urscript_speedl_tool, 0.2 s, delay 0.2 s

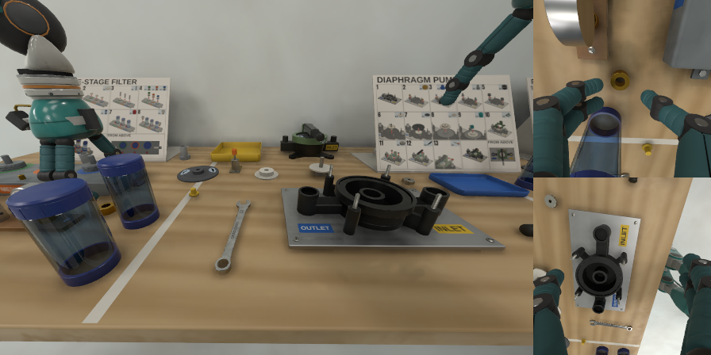R 299 2 232, 0 100 1, 17 1 -99, 126, tips 0 -75 146, 12 74 147, -12 74 147. L -312 152 294, 1 100 0, 1 0 100, 41, tips 0 30 145, 12 -28 147, -12 -28 147. Base. Head 0 25. Camera 210, 0 42 91, 100 0 0

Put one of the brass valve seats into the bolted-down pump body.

speedl(in_tool([0.000, 0.000, 0.000, 0.00, 0.00, 0.00]), a=5) # right
rq_move(0) # right
set_thumb([0.000, 0.000, 0.000]) # right
set_index([0.000, 0.000, 0.000]) # right
set_middle([0.000, 0.000, 0.000]) # right
speedl(in_tool([0.001, -0.002, 0.089, 0.00, 0.00, 0.00]), a=5) # left
rq_move(186) # left
set_thumb([0.000, -0.020, -0.002]) # left
set_index([0.000, 0.017, -0.002]) # left
set_middle([0.000, 0.017, -0.002]) # left
set_base([0.000, 0.000, 0.00])
set_head([0.00, 0.00])
